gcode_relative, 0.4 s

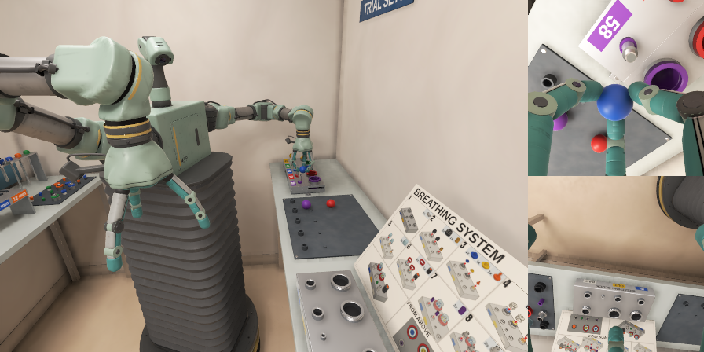R 329 -463 337, 0 0 -100, 0 100 0, 142, tips 0 -82 147, 71 41 147, -71 41 147. L 416 390 120, 0 0 -100, -2 100 0, 28, tips 0 21 146, 19 -11 147, -19 -12 146. Base. Camera 635 -763 583, -31 87 -39, 95 31 -5

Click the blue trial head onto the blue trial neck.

T1 G91 G1 X0.1 Y0.4 Z0.1
T2 G91 G1 X-38.0 Y89.7 Z-0.9 A-0.1 B-0.1 C-0.5 S13.1
